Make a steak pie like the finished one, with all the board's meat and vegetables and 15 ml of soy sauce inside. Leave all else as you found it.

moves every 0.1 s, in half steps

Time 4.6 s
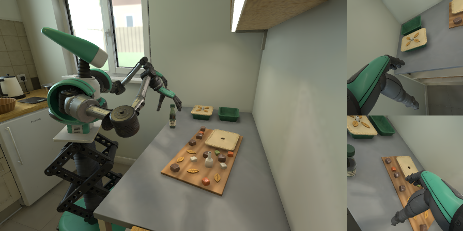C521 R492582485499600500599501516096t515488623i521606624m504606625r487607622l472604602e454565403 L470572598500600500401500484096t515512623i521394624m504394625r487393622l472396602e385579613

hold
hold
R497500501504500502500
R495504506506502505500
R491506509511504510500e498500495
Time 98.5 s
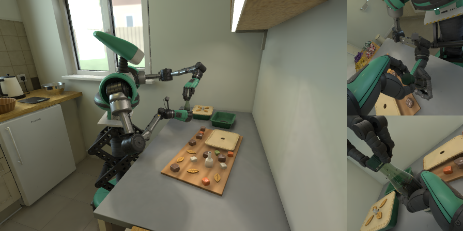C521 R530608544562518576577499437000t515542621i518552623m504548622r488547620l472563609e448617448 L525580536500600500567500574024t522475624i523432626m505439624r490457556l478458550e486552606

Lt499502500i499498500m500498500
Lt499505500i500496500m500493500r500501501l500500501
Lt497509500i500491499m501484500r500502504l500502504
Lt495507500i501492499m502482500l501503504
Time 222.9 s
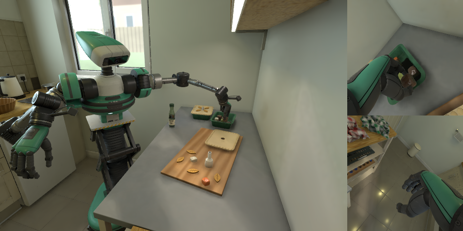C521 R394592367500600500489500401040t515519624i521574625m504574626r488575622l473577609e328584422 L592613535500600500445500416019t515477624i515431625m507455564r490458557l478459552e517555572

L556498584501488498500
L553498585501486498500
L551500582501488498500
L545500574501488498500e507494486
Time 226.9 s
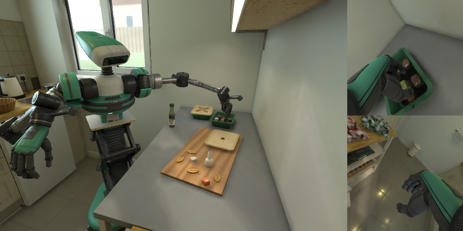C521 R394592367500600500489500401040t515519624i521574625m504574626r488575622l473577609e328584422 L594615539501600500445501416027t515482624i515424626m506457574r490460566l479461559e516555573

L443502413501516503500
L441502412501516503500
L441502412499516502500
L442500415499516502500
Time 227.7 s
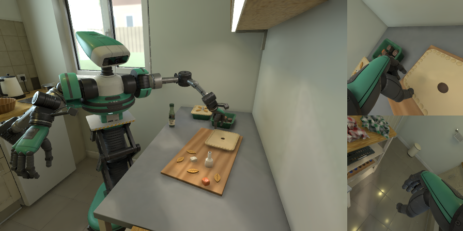C521 R394592367500600500489500401040t515519624i521574625m504574626r488575622l473577609e328584422 L570615501500600500427500432027t515482624i515424626m506457574r490460566l479461559e520552563

L442500415499516502500
L442500415500516500500
L445500414500516500500
L445500414499516502500e505484433
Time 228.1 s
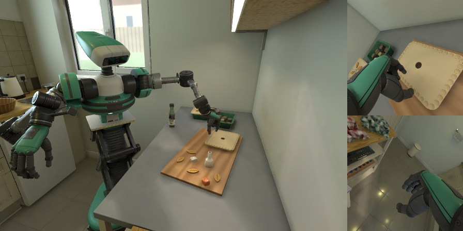C521 R394592367500600500489500401040t515519624i521574625m504574626r488575622l473577609e328584422 L557615482500600501419501442027t515482624i515424626m506457574r490460566l479461559e522550551

L443500413499516502500
L444498416500516500500
L444500416500516500500
L445500414497516501500
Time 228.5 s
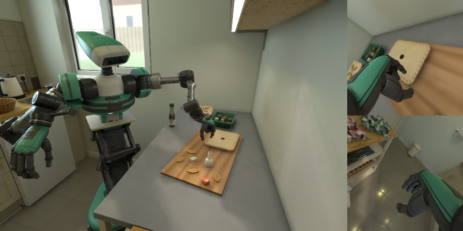C521 R394592367500600500489500401040t515519624i521574625m504574626r488575622l473577609e328584422 L545615463500600501412501452027t515482624i515424626m506457574r490460566l479461559e521548535

L443500413497516501500e485492423
L442500415500516500500
L444498416500516500500
L447500419500514500500
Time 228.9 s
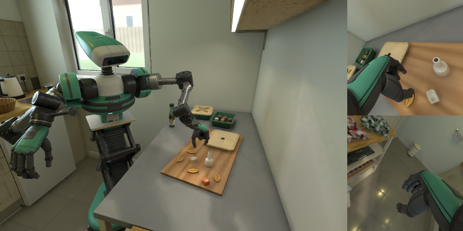C521 R394592367500600500489500401040t515519624i521574625m504574626r488575622l473577609e328584422 L533615444500600501407500462027t515482624i515424626m506457574r490460566l479461559e517547518

L452500426498514499500
L464498443497512501500e477496452
L474498462499508502500
L488498480
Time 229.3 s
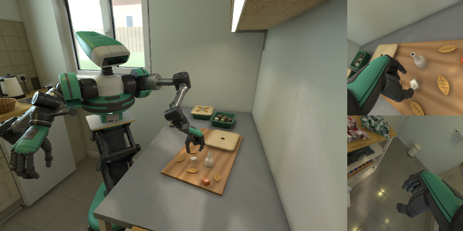C521 R394592367500600500489500401040t515519624i521574625m504574626r488575622l473577609e328584422 L525615433500600501405500469027t515482624i515424626m506457574r490460566l479461559e512547507

hold
L500500500498500499500
hold
hold
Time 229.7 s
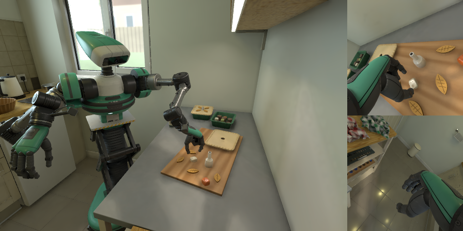C521 R394592367500600500489500401040t515519624i521574625m504574626r488575622l473577609e328584422 L525615432500600500405500469027t515482624i515424626m506457574r490460566l479461559e512547507

L502514505500496500500
L503532508500490500500t500499500i500502500
L503542508500492500500t501494499i501506499m500500499r500500499l500500499
L501540503500496500500t500498500i500503500m500500501r500500501l500500501
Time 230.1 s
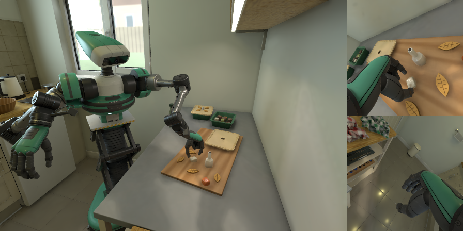C521 R394592367500600500489500401040t515519624i521574625m504574626r488575622l473577609e328584422 L526622434500600500406500465023t515479624i515427625m506457574r490460565l479461559e512550506

L501536503t500496500i500505500m500500501
L499528502500498500500t500497500i500504500m500500501r500500501
L499516502i500504500
Lr500500499l501500499
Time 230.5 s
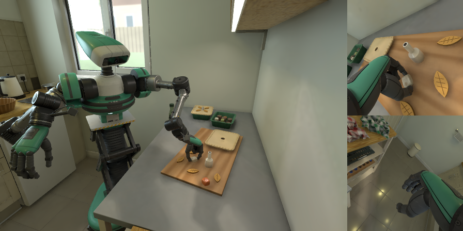C521 R394592367500600500489500401040t515519624i521574625m504574626r488575622l473577609e328584422 L526627434500600500407500464018t515476624i516431625m506457574r490460567l478461560e511553505

Lt500495499i500506499m500500497r500500497l501500498
Lt500497500i500504500m500499500r500500499l501500500
Lt500500501i500502500r500500501
Lt500498500i500503499m500500501r500500501l500500501
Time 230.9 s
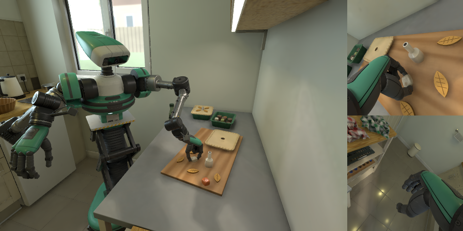C521 R394592367500600500489500401040t515519624i521574625m504574626r488575622l473577609e328584422 L526627434500600500407500464016t515476624i515433626m506456574r490460566l479461560e511553505

Lt501494499i501506498m500500497r500500497l500500498
Lr500500497
Lt500492499i500507499m500500497r500500497l501500497
Li500506499m500500497r500500497l501500497
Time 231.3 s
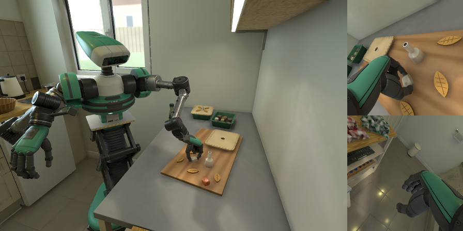C521 R394592367500600500489500401040t515519624i521574625m504574626r488575622l473577609e328584422 L526627434500600500407500464014t515474624i515434625m506456571r490460563l479461557e511553505

Lm500500497
Lt500494498m500500497r500500497l500500498
L500496500m500500497r500499497l500499498
L500474500
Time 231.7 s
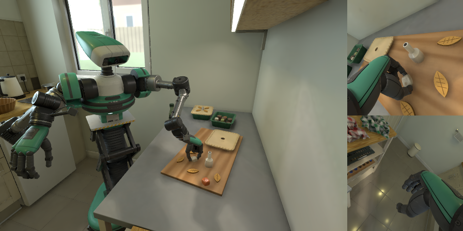C521 R394592367500600500489500401040t515519624i521574625m504574626r488575622l473577609e328584422 L526626434500600500407500464014t515474624i515434625m506456567r490460559l479460554e511553505

L504452506m500500497l500499498e505474512
L512444524500496500500e513470527
L526448547500492500500m500499499r500499499l500499499e521470547
L539468569500488500500
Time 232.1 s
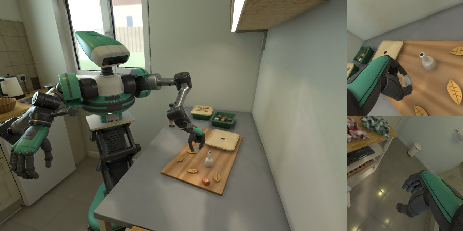C521 R394592367500600500489500401040t515519624i521574625m504574626r488575622l473577609e328584422 L529615441500600500408500460014t515474624i515434625m506456564r490459558l478459552e514547511

L548488587500486500500
L551498593502486501500
L551500593502484501500
L551500593500484500500e517500582
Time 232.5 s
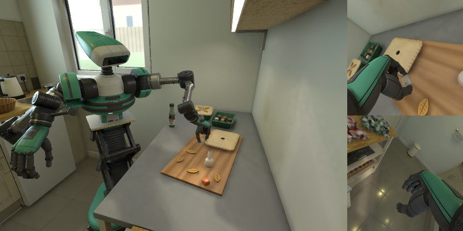C521 R394592367500600500489500401040t515519624i521574625m504574626r488575622l473577609e328584422 L541615461500600500413500450015t515474624i515434625m506455565r490458558l478459552e520547529

L551498593500484500500e511500580
L551498593500484500500e507508580
L551500593503484499500e502512575
L551500593503484499500e497510577
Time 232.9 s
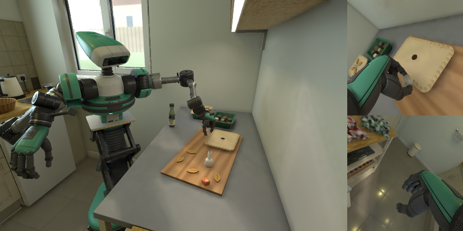C521 R394592367500600500489500401040t515519624i521574625m504574626r488575622l473577609e328584422 L552615481500600500420500440015t515474624i515434625m506455565r490458558l478459552e522549547

L551498593500486500500e492512577
L550498592500486500500e489514575
L550500592501484498500e486516567
L551500593503484499500
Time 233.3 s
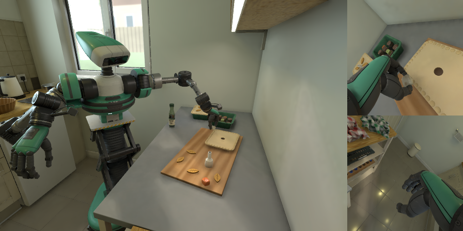C521 R394592367500600500489500401040t515519624i521574625m504574626r488575622l473577609e328584422 L563615502500600500427500431015t515474624i515434625m506455565r490458558l478459552e520552563

L551498593502484501500
L551498593500484500500
L551498593501484498500
L551500593501484498500
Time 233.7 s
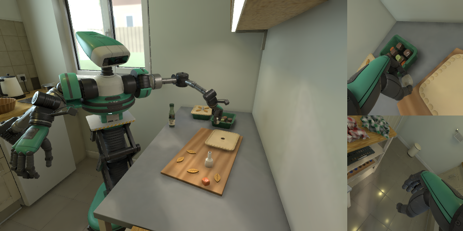C521 R394592367500600500489500401040t515519624i521574625m504574626r488575622l473577609e328584422 L574615522500600500436500423015t515474624i515434625m506455565r490458558l478459552e515556575

L551500593501484498500
L552498592500486500500
L552498592500486500500
L550498592501484498500
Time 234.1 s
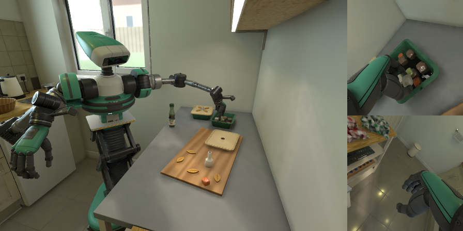C521 R394592367500600500489500401040t515519624i521574625m504574626r488575622l473577609e328584422 L586614543499600500445499416015t515474624i515434625m506455565r490458558l478459552e512558581

L550500592501484498500
L549500590501486498500
L544498581501486498500
L535498563501490498500
